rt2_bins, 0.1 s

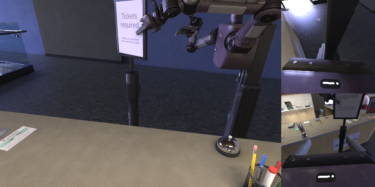R 362 34 1236, 33 91 -24, 94 -34 0, 110. L 596 387 1283, 72 -47 -52, -54 -84 0, 16. Camera 418 1261 1363, 18 -89 -42, -98 -20 -1

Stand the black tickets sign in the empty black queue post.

0 128 128 128 128 128 128 0 128 128 127 128 128 128 255
